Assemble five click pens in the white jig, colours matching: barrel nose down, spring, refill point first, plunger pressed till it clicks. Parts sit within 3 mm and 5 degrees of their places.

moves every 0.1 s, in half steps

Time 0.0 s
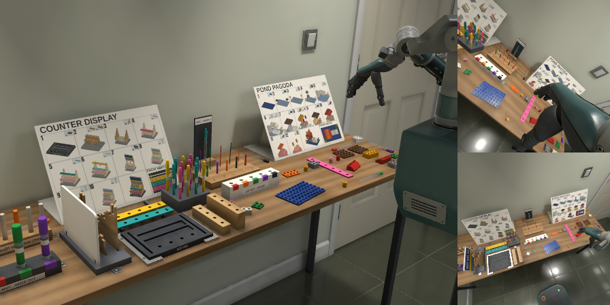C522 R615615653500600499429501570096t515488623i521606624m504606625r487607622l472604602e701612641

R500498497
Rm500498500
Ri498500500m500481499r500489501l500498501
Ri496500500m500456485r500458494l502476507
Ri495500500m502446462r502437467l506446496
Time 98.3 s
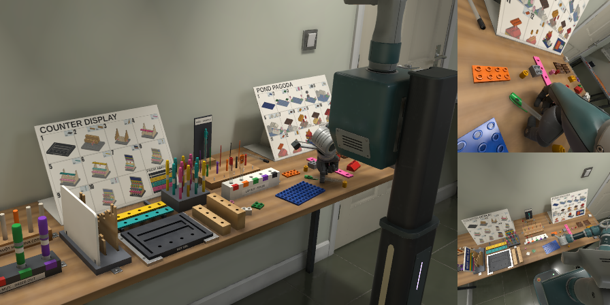C522 R595700681510599498523500597011t518528606i518565607m507543572r490541561l478540556e648608685

R499470498l500500502
R499472496499500491500r500500502
R499486496496500481500r500500502
R496494498495500472500m499500501r500500502l501500501
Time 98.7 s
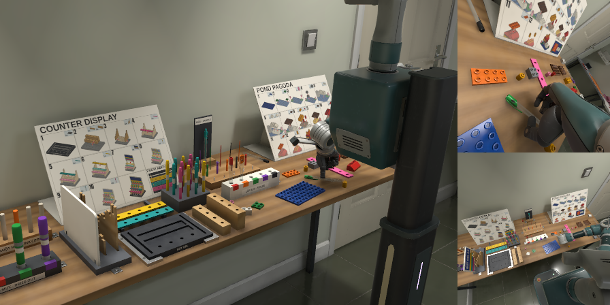C522 R595695681517599496522500597011t518528606i518565607m507543573r490541564l478540558e647607686

R499496498494500467500
R500496497493500466500r500499501
R500496497492502464500r500499501l500499501e445500505
R499496496491502467500
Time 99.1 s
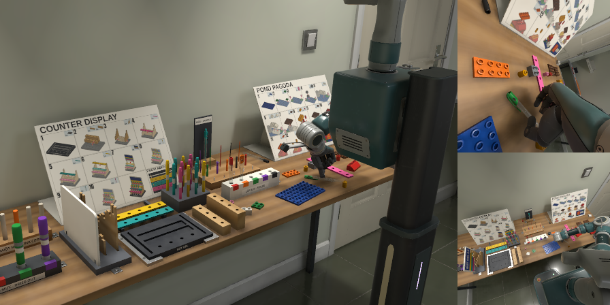C522 R596695681541591491523499597011t518528606i518565607m506543574r490540565l479539559e635607687

R498496497493500469500
R500498497494500475500
R500498497497500482500
R500498497499500491500
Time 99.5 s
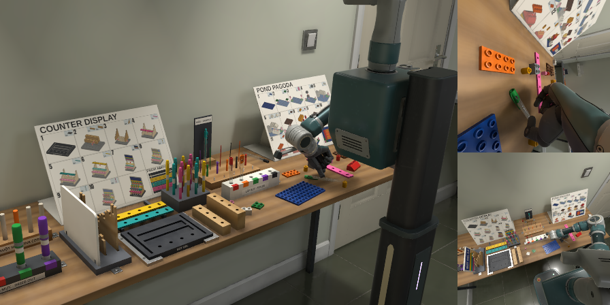C522 R597694680557581487523499597011t518528606i518565607m506543574r490540566l478539560e627609687

hold
hold
R500502497
R502506499500504500500
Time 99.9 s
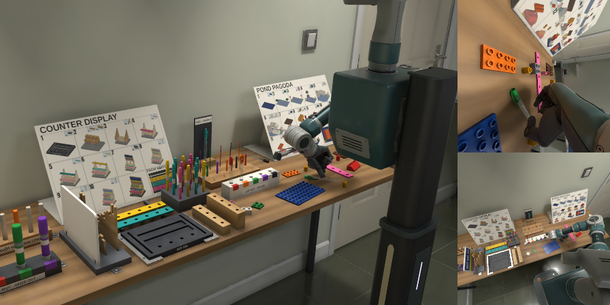C522 R597694680558580487523499597011t518528606i518565607m506543574r490540566l478539560e627609687

R502510499
R502510499499502498500
R500510497
R500510497
